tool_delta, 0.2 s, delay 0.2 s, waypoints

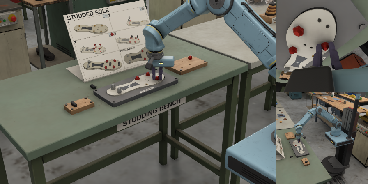R 54 690 1499, 0 100 0, 100 0 -9, 16. Base. Camera 1608, -1 45 89, 100 3 0

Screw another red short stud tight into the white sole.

R506503500500500609484 B500500500
